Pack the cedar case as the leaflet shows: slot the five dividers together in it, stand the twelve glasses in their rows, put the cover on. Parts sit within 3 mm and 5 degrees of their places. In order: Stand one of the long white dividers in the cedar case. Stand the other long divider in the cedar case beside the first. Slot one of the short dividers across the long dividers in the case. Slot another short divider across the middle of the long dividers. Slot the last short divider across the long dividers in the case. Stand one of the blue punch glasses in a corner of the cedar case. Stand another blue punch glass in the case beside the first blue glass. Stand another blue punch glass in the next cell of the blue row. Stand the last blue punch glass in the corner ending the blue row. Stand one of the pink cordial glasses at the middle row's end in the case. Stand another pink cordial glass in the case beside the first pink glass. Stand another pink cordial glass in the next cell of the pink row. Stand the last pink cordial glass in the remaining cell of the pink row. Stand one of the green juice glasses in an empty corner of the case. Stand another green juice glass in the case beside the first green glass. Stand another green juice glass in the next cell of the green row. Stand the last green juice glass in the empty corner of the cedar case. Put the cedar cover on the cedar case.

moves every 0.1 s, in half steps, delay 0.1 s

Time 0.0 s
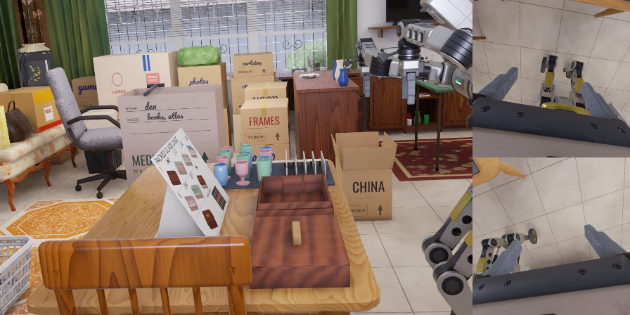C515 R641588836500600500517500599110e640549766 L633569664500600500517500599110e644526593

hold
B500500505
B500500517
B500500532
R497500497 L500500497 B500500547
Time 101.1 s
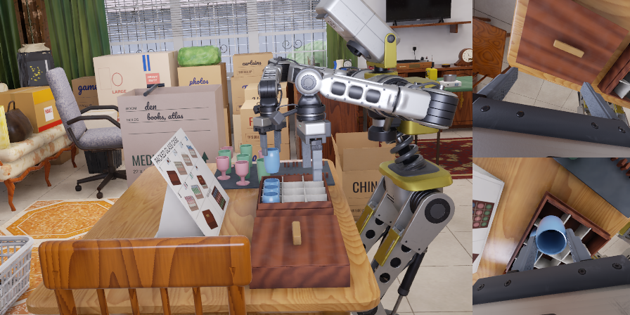C515 R524610684500600500577500564049e538546754 L540590550500600500494500600110e609554543

R499540501
R499562501
R500574503
R500570503
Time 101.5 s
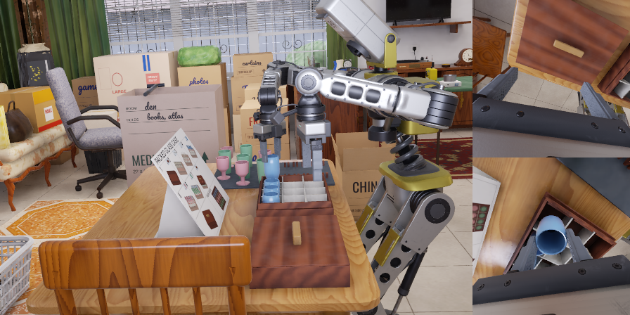C515 R523621684500600500577500564049e537553753 L540590550500600500494500600110e609554543

R499554501
R499538501
R500526500500500500526
R500514500
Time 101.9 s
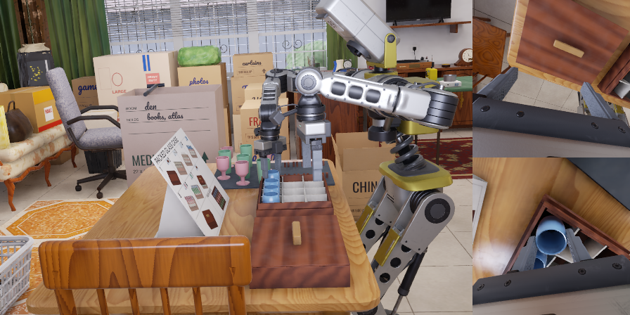C515 R523632684500600500577500564049e536558753 L540590550500600500494500600110e609554543

hold
hold
hold
hold
R500482500
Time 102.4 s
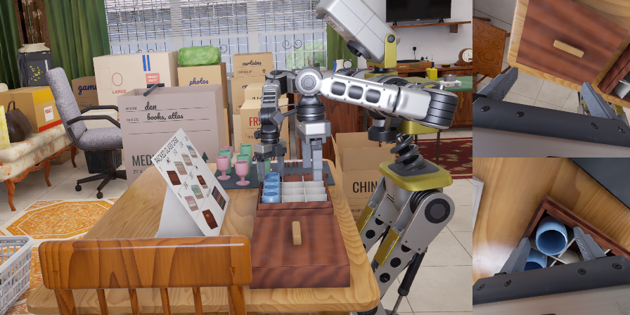C515 R523633684500600500577500564075e536558753 L540590550500600500494500600110e609554543

R499460501
R494440511
R488434525e515460524
R470456550
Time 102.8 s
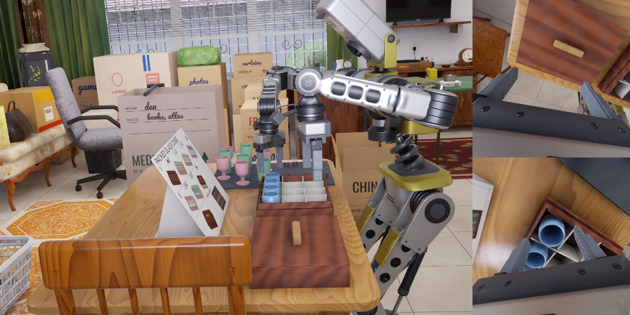C515 R522621687500600500577500564075e538552756 L540590550500600500494500600110e609555543

R456486572
R450502584
R450506586
R448506585
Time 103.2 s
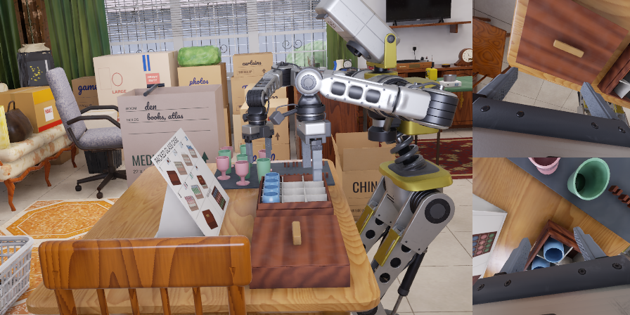C515 R511620704500600500577500564075e544552768 L540590550500600500494500600110e609555543

R448506585
R451506579
R457506571
R469504554
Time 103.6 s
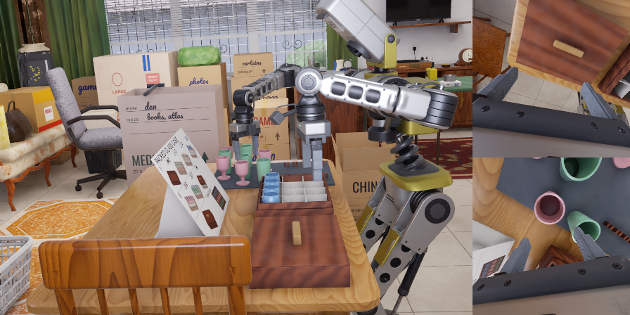C515 R500621722500600500577500564075e549555774 L540590550500600500494500600110e609555543

R479502536
R488500517
hold
R500500500
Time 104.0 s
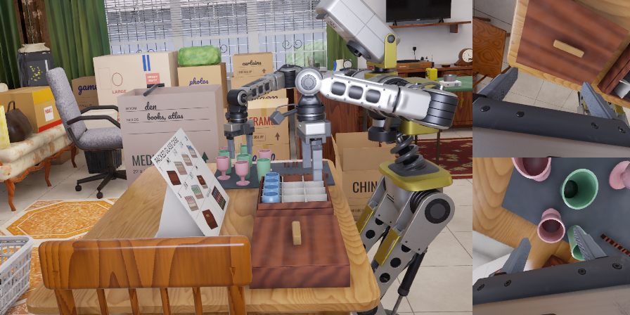C515 R497621726500600500577500564075e549555776 L540590550500600500494500600110e609555543

hold
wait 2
R500512500e497498497
R500526500
R500538500
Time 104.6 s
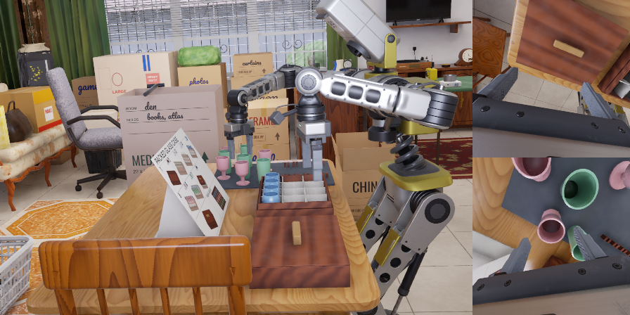C515 R497623727500600500577500564075e549556775 L540590550500600500494500600110e609554543

R501544501
R500538500
R500526500
R500514500
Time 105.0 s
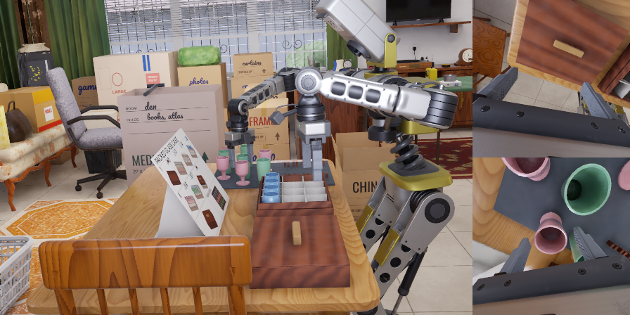C515 R498631727500600500577500564075e548559775 L540590550500600500494500600110e609554543

hold
hold
R500500500500500500468
hold
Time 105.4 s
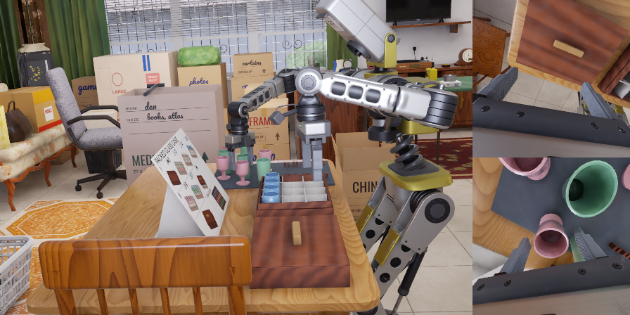C515 R498633727500600500577500564075e548559775 L540590550500600500494500600110e609554543

hold
hold
hold
hold
R500480500
